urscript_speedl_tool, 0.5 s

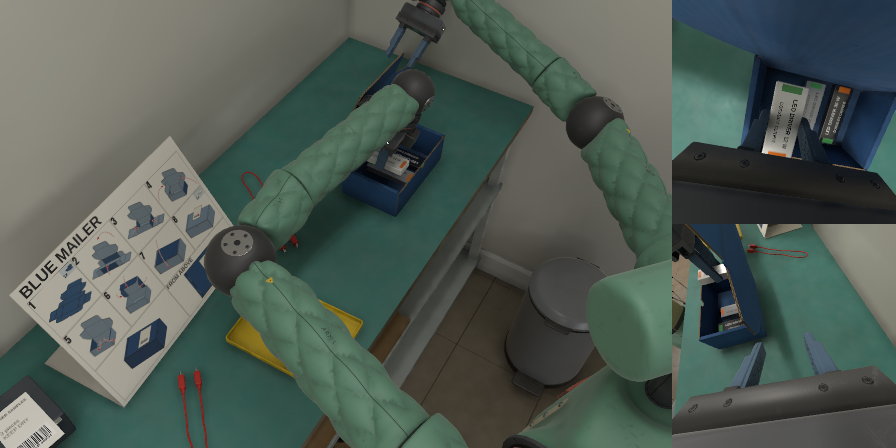R 168 958 1343, -50 68 -54, -78 -9 62, 54. L 122 1016 1050, -18 98 12, 54 0 84, 39. Base. Camera 1127, 1 77 64, 100 -1 0

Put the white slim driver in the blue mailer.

speedl(in_tool([0.000, 0.000, 0.000, 0.00, 0.00, 0.00]), a=5) # right
rq_move(129) # right
speedl(in_tool([-0.004, -0.003, 0.049, 0.01, -0.01, 0.00]), a=5) # left
rq_move(188) # left
set_base([0.000, 0.000, 0.000])
